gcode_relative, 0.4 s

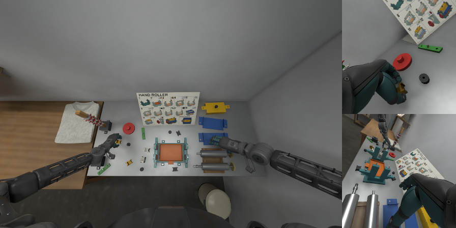R 281 -296 1003, 1 0 -100, 53 85 0, 96, tips 15 -12 123, 21 106 124, 4 106 125, -13 107 122. L 335 396 830, 1 -1 -100, -99 13 -1, 36, tips 15 -22 125, 21 -72 126, 4 -73 125, -13 -73 122. Base. Head 0 69. Camera 216 0 1723, 36 0 -93, 0 -100 0

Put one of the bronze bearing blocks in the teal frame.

T2 G91 G1 X-0.4 Y-0.3 Z-4.9 A0.0 B0.0 C0.0 S35.9
